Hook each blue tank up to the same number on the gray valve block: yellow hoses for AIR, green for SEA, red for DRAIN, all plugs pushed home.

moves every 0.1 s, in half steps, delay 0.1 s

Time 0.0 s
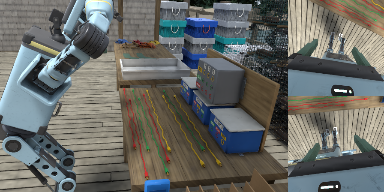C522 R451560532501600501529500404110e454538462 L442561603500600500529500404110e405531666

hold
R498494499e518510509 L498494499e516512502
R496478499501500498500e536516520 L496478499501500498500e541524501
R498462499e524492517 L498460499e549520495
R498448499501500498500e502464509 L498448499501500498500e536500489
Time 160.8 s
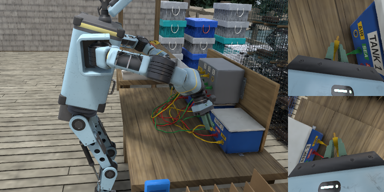C522 R583643506535587466430500429014e516564473 L561667691517587547594500466014e495581702

R466434572500468502500 L487468504500532500500
R466436574502468502500 L485470506500532502500
R468440578502468502500 L483474508498532502500
R467446582500468502500e512466520 L479478509500532500500
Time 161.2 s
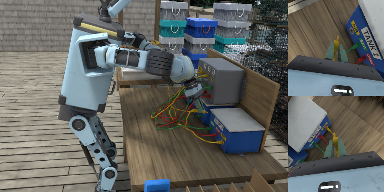C522 R575628522543587475450500413014e515558471 L558659692528587542583501444014e488575711

R469448585500468500500 L476482513500532500500
R470450589500468500500 L480488516500532500500
R470456591500468502500 L490506517500532500500
R472460593502468502500 L500524516500532502500
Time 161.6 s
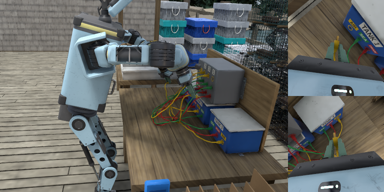C522 R568616541548587486473500404014e518551477 L553655694537587533567500425014e479572718

R477460596502468500500e522472549 L509532511500532502500
R483464597500468500500e523472553 L515532506500532500500
R497468598500468502500e524478560 L518532504500532500500
R518476597502470502500 L518534504500532500500
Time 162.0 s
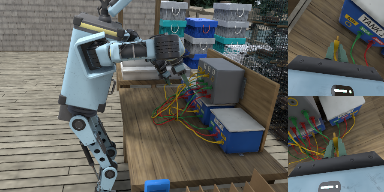C522 R563608562549587498497500400014e523545488 L555661696543587523546500411014e476573720

R550488577502478500500 L520530503500532500500
R578504553500488500500 L522532503500532500500
R590512534 L530534502500528500500
R592516522 L538534505500520500500
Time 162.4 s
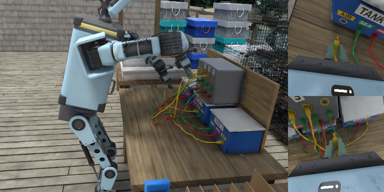C522 R572605579548587506514500401014e529546501 L559668697547587512523500403014e477575719

R581514515 L543528508500510500500e540508471
R565510509 L545520510
R546504506 L535512507
R526502501 L522506503
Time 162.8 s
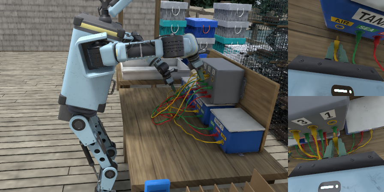C522 R590608583548587507514500401014e532550510 L568675699548587507514500401014e485577713

R512500502 L510502501
hold
hold
hold
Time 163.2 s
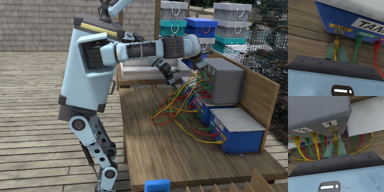C522 R593608584548587507514500401014e532551511 L571676699548587507514500401014e487578711

hold
hold
L500500502
hold
L498500502
L498500502
L500500502
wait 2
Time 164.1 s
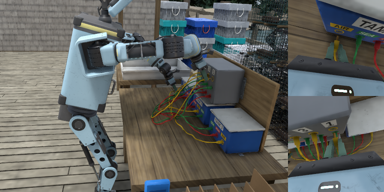C522 R593608584548587507514500401014e532551511 L571676699548587507514500401014e487578711

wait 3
R502500500499500504500 L506500501500502500500
R506500503499500510500 L512500500500504502500
R508500503498500512500 L514500500
R508498503499500510500 L516500502
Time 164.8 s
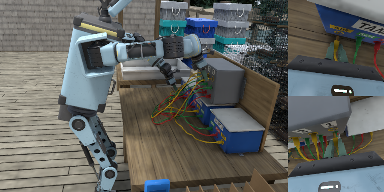C522 R594609584545589506514500401014e532551513 L572676699548588506513500401014e488578711

R510498503 L514500504
R512498502 L512500504
R514498502 L512500502
R516498502500500500500 L514500504
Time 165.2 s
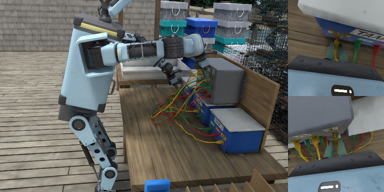C522 R596609584541591506514500401014e533552515 L575676699548588506513500401014e490579709

R516500502 L518500502
R520496503 L524500503
R526496503 L530500504
R530494504 L532498502
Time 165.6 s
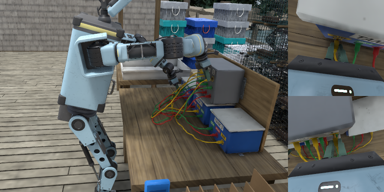C522 R597609584539592506514500401014e533553518 L577676700547588506513500401014e492580707

R536494505 L540498505
R544496506 L546498504
R548500504 L542498504
R554502505
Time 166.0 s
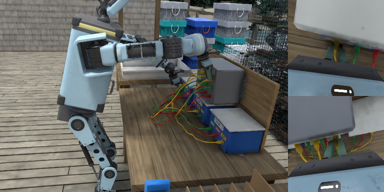C522 R598608585537593505514500401014e533554521 L579676700544589506513501401014e494582704

R552502505
hold
hold
hold
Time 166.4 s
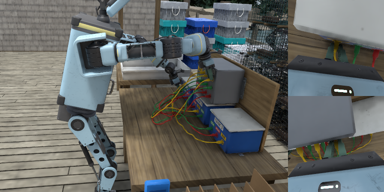C522 R601608585537593505514500401014e533554523 L579676700544590506513501401014e494582704

R534504502
R528504502
R516504500
R502502500
R490502499
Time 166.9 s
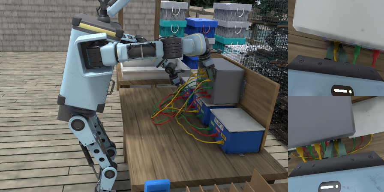C522 R601608585539592506514500401014e533554521 L579676700544590506513501401014e494582704

R480500499
R474500499
R482500498
hold
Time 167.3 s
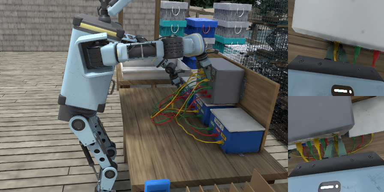C522 R597607584542591506514500401014e533552517 L579676700544590506513501401014e494582704

hold
hold
hold
hold
hold
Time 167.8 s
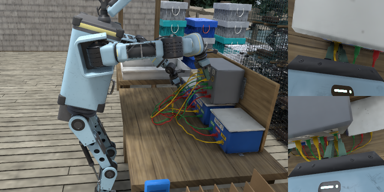C522 R596607584541591506514500401014e533552516 L579676700544590506513501401014e494582704

hold
R508504503
R512506504
R512506504
R510504503
hold
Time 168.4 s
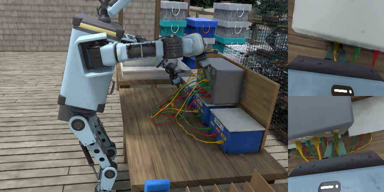C522 R597608585541591506514500401014e533553517 L579676700544590506513501401014e494582704

hold
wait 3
L522496503
L510498501
L504498501
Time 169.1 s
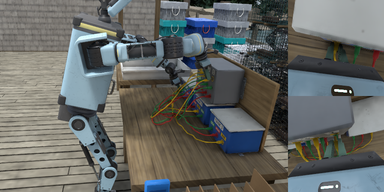C522 R597608585541591506514500401014e533553517 L579676700545589506513501401014e494581704

L498498500
hold
L498498500
hold
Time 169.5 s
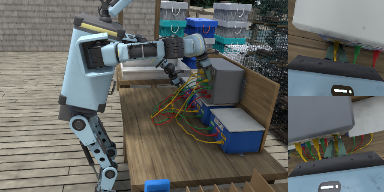C522 R598608585541591506514500401014e533553517 L579676700547588506513500401014e493581706

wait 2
R484494498e497486492
R466490496
R439486490
R415484485500502502500
